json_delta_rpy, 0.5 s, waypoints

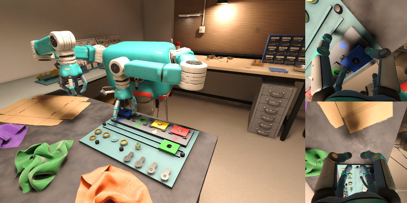R 446 -123 952, 1 -1 -100, -58 82 -1, 33, tips 0 -23 123, 23 0 123, 0 23 123, -23 0 123. L 375 79 849, 0 0 -100, -17 -99 0, 59, tips 0 35 123, 75 0 122, 0 -37 123, -75 0 122. Base. Camera 919 432 1221, -83 -33 -46, -36 93 -3

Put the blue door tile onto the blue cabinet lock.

{"right": {"thumb": {"thumb_x": 0.0, "thumb_y": 0.1, "thumb_z": 0.0}, "index": {"index_x": 0.3, "index_y": 0.0, "index_z": 0.1}, "middle": {"middle_x": 0.0, "middle_y": 0.3, "middle_z": 0.1}, "ring": {"ring_x": 0.2, "ring_y": 0.0, "ring_z": 0.2}}, "left": {"position": {"x": -0.1, "y": 1.0, "z": -7.7}, "rotation": {"roll": 0.0, "pitch": 0.1, "yaw": 0.5}, "grip": 0.35, "thumb": {"thumb_x": 0.0, "thumb_y": -13.4, "thumb_z": -4.0}, "index": {"index_x": 0.7, "index_y": 0.0, "index_z": 0.1}, "middle": {"middle_x": 0.0, "middle_y": 19.3, "middle_z": -5.5}, "ring": {"ring_x": -0.1, "ring_y": 0.0, "ring_z": -0.1}}}
